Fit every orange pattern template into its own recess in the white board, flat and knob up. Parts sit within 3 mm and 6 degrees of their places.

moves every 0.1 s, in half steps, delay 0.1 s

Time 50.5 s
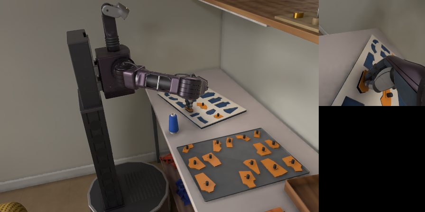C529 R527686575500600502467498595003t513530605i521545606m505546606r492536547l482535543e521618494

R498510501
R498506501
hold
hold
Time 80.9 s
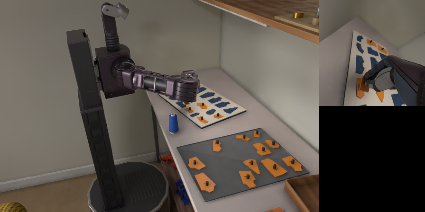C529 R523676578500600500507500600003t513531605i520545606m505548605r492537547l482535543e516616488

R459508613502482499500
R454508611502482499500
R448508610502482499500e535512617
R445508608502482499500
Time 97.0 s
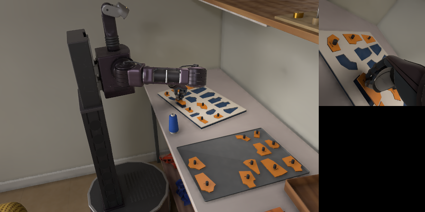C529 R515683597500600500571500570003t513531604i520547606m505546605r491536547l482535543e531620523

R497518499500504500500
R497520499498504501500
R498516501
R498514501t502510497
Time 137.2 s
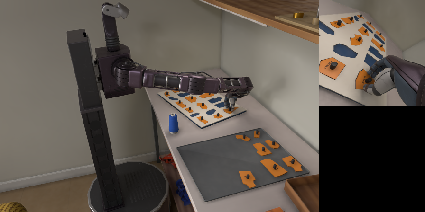C529 R580687567500600502467498595024t512521605i520558605m505558605r492534555l482533550e530628524

R498460501
R497474502
R497488502
hold
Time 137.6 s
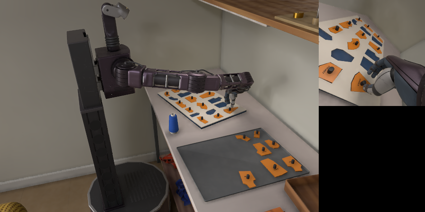C529 R580681567500600502468498595024t512521605i520558605m505558605r492533556l482533550e530625522

hold
hold
B499497502
B498489507
B496477514
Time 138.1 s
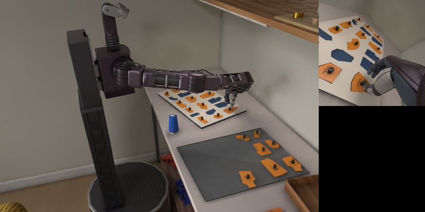C529 R580681567500600502467498595024t512521605i520558605m505558605r492533556l482533550e530625522

B493465522
B491455529
B491448533
B490442536
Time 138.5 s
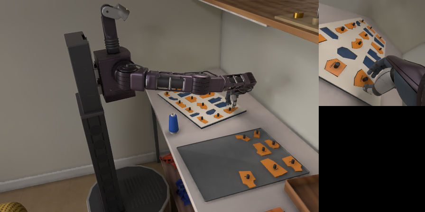C529 R581681563500600502462498592024t512521605i520558605m505558605r492533556l482533550e534625515

B490440538
B490441537
B490444535
B491450532
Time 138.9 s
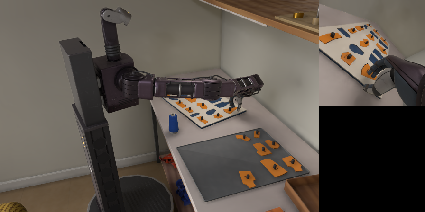C529 R585681555500600502452498588024t512521605i520558605m505558605r492533556l482533550e543625502

B492457528
B494467521
B496480513
B499492505
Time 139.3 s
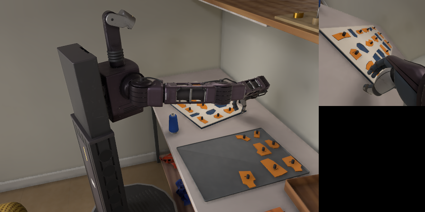C529 R588681549500600502445498583024t512521605i520558605m505558605r492533556l482533550e551625493

hold
hold
hold
hold
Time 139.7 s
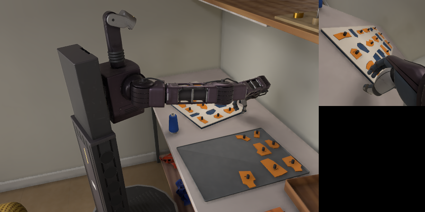C529 R588681549500600502444499583024t512521605i520558605m505558605r492533556l482533550e552625492

hold
hold
R498498501
hold
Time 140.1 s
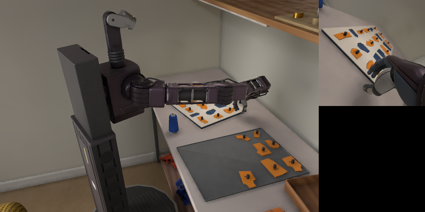C529 R588681549500600502444498583024t512521605i520558605m505558605r492533556l482533550e552625492

hold
hold
R504498483500506500500
R513498464500512500500
R520498438500518500500
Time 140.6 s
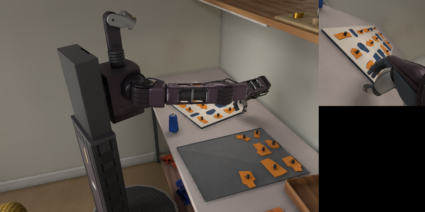C529 R589681548500600502445498583024t512521605i520558605m505558605r492533556l482533550e552625491

R527498422500524500500
R532498412499528498500
R535498405497530499500
R536498402498530501500e491490437
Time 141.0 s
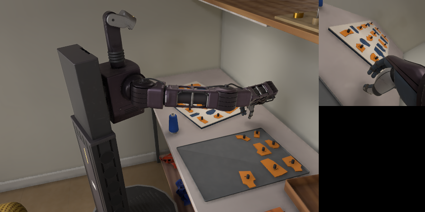C529 R594681534500600502458499591024t512521605i520558605m505558605r492533556l482533550e552625478

R536498400498532501500
R538498398500532500500
R537498401500532500500
R533500406499530498500
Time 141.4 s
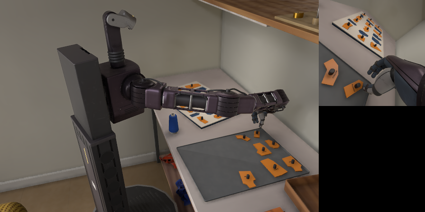C529 R602681514500600501479499598024t512521605i520558605m505558605r492533556l482533550e550624466

R530500415497526499500
R526504428497522499500
R520506445498518501500
R513506464500512500500
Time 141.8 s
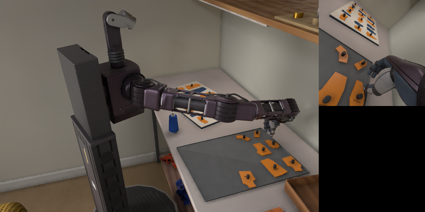C529 R609681497500600500497500600024t512521605i520558605m505558605r492533556l482533550e549625461

R506506480500506500500
R501504490
hold
hold
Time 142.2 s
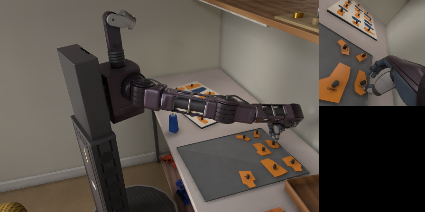C529 R611683491500600500503500600024t512521605i520558605m505558605r492533556l482533550e549626462

hold
hold
R497496502
hold
R497496502
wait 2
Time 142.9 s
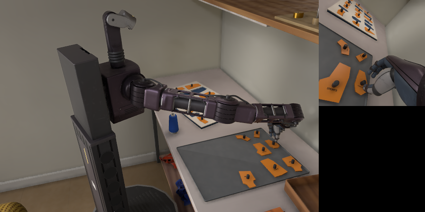C529 R611683491500600500503500600024t512521605i520558605m505558605r492533556l482533550e549626461

hold
R496514500
R497530499
R498532501
R498524501t500506500i500495500m500495500
R497514502
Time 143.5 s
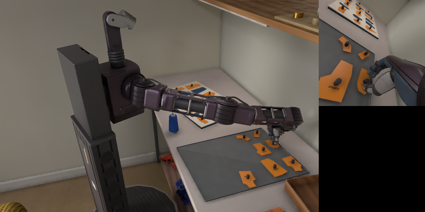C529 R611688491500600500503500600024t512521605i520558605m505558605r492533556l482533550e549629464

R496508500t500506500i500495500m500495500
Rt500506500i500494500m500495500
Rt500506500i500495500m500495500
Rt500506500i500494500m500495500
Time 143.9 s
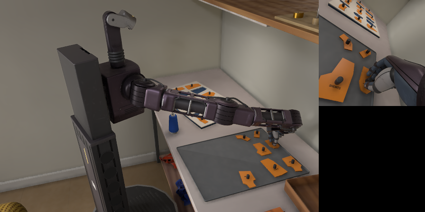C529 R611689491500600500503500600011t513528605i520552606m505552605r492533556l482533550e549630465

Rt500506500i500494500m500495500
Rt500503499i499498500m500499500
Rt501508497i499497498m500498498r500500499l500500499
Rt501512495i498496497m500496497r500500497l500500498
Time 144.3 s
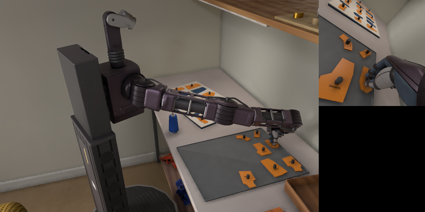C529 R611689492500600500503500600004t512531606i521547606m505549606r492533556l482533550e549630465

Rl501500498
R496488500i499494498m500495498l501500498
R497476502499502498500r500500498l501500498
R496460505t501509497r500500498
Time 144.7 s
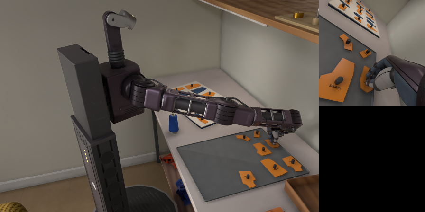C529 R611689492500600500503500600003t513533604i520548605m505549605r492533553l483533548e549630464

R492450514500506500500e495464465
R485454533500512500500m500494498r500500498l500500498e493464459
R477466554500520500500e487466456
R469482578500528500500e488472465
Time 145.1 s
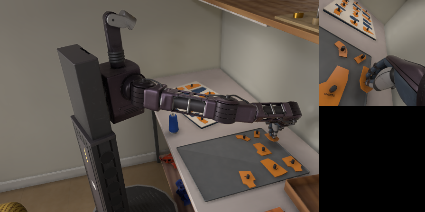C529 R610681494500600499507501600003t513533605i521548605m505549605r492533551l483533546e548623457

R460492595502536499500t501510497r500500498l500500498
R453496602503538501500
R450498597503538501500
R452498586502534499500
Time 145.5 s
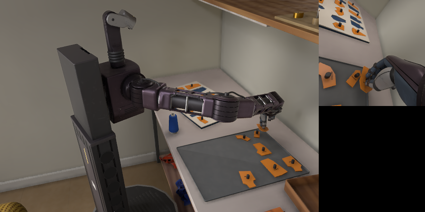C529 R603679511500600499529501596003t513532605i521547605m505549605r492533549l482533544e546618452

R454498578502532499500r499501499l500501499
R455496571503530501500e510464527
R456498565501530502500e511466533
R455498561500530500500e510478531
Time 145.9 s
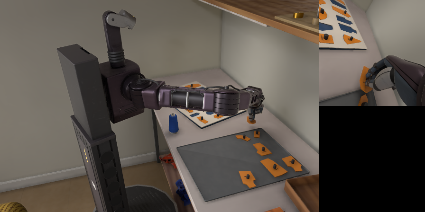C529 R595679527501600500549500587003t513532605i521547605m505549605r492534548l482534543e547613455

R454498562500530500500r500501500l500501500e512488538
R447498566500534500500e513496544
R438498571500538500500
R432498573502542499500
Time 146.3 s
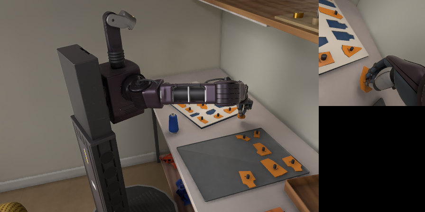C529 R586679539501600499565500576003t513532605i521547605m505549605r492535548l482535543e550609463

R428498573502542499500
R424498571502544499500i498495499r500501499
R424498566500542500500e507504595
R424502559500542500500e502498598
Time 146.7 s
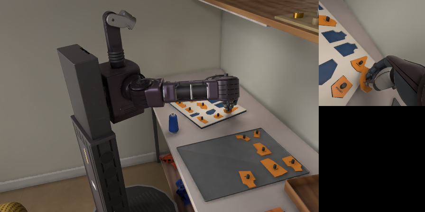C529 R572679553501600500584499555003t513532605i521548605m505549605r492535548l482535543e552612476

R428506552500538500500e494484600
R440512540500532500500e490480589
R452514530500524500500e487482574
R467516518500516500500e490490551
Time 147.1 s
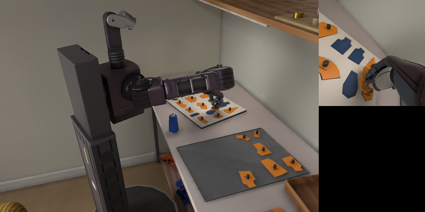C529 R559680563501600499595499532003t513532605i520548606m505549605r492536547l482535543e552610495

R480516510500510500500e492496533
R492510505e497498514
Re499500506
hold
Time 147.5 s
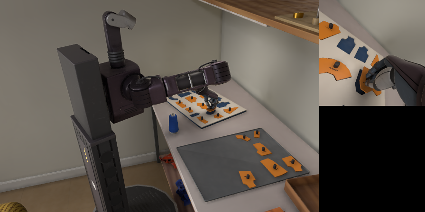C529 R554683566501600499597499524003t513532605i520548606m505549605r492536547l482535543e550608503

R497498499500500500500
hold
R496504500502498499500
R496514500503496498500e499502503
R494520499504494495500e499500503
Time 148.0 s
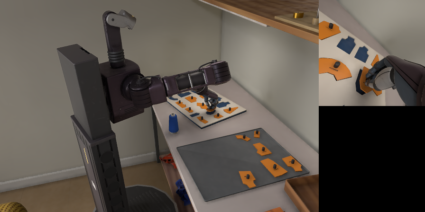C529 R554683566501600500597499524003t513532605i520548606m505549605r492536547l482535543e550609503

R496518500e496496512
R496514500e498500508
R498510501500500500500e499500506
R498508501
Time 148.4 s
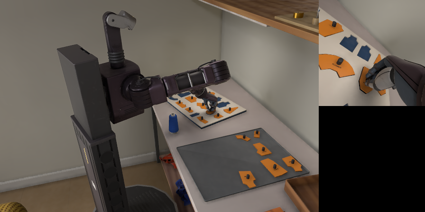C529 R554687566503600502596497527003t513532605i520548606m505549605r492536547l482535543e550608504

R498504501
hold
hold
Rt500505499i500497499m500497499
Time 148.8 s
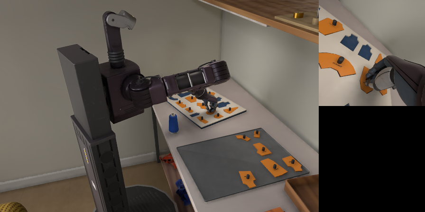C529 R554688566503600502596497527003t513532605i520548606m505549605r492536547l482535543e550609505

Rt500499500i500499500m500499500
Rt500498500i500502500m500502500
Rt500496500i500505500m500504500
Rt500490499i501512499m500511499r500500501l500500501
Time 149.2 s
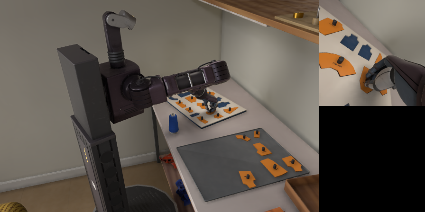C529 R554688566503600502596497526006t513530605i520549606m505550606r492536547l482535543e550609505

Rt500490499i500511499m500512499r500497503l500500503
Rt500493500i499506500m500506500r500499505l500499503
Rt500497500i499501500m500500501r500499503l501498505
Rm500497500r500500502
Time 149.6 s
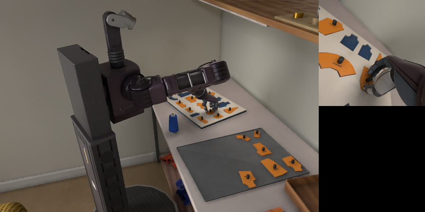C529 R554688566503600502596497526026t512521605i520559606m506560605r492534551l482534546e550609505

Ri500499500m500498500r500500502l500499502
Ri500499500l500500501
Rr500500502l500500501
R497494499r500500502
R497488499l500500501
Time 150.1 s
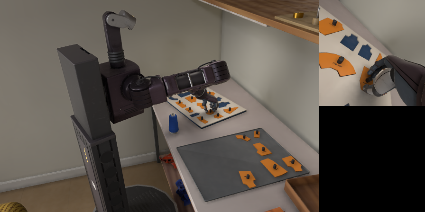C529 R554688566503600502596497527024t513521605i520558606m505558605r492534553l482533549e550609505

R501476497r500500502
R503464493500502500500
R512462478500504500500
R523474457500508500500
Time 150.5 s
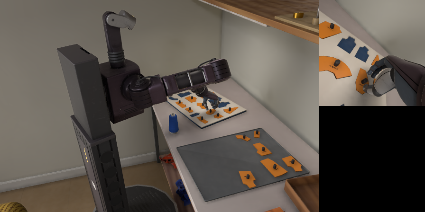C529 R554683565503600502597497526024t513521605i520558606m505558605r492534555l482533550e550606503

R537490435500512500500e508484441
R550498414498514501500
R558498405498516501500
R561498398498518501500
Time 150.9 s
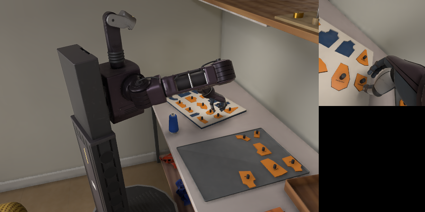C529 R564681549502600501599498517024t513521605i520558606m505558605r492534555l482533550e552603486

R560500396500520500500e496498403
R562500395500520500500e490498405
R562498395500520500500e486512405
R562500395498518501500e480524399
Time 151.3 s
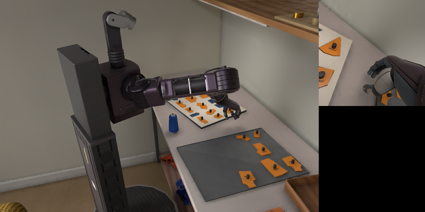C529 R575681531502600502600498505024t513521605i520558606m505558605r492534555l482533550e551603472

R562500395498518501500e475532403
R562500395497518499500e471530412
R562498395497520499500e471530426
R562498395500520500500
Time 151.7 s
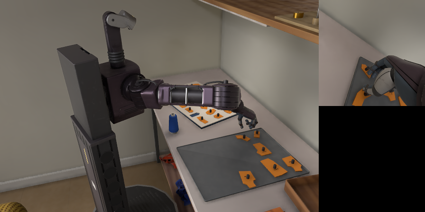C529 R590681507501600500600499491024t513521605i520558606m505558605r492534555l482533550e545610450

R563498397500518500500
R563498397500518500500
R562498395498518501500
R562498395500520500500
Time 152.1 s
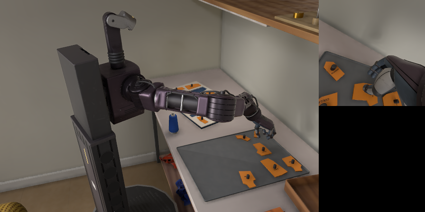C529 R601681489500600501598500480024t513521605i520558606m505558605r492534555l482533550e541612442

R561500398499518498500
R558500405499518498500
R550502417497516499500
R540504432500512500500
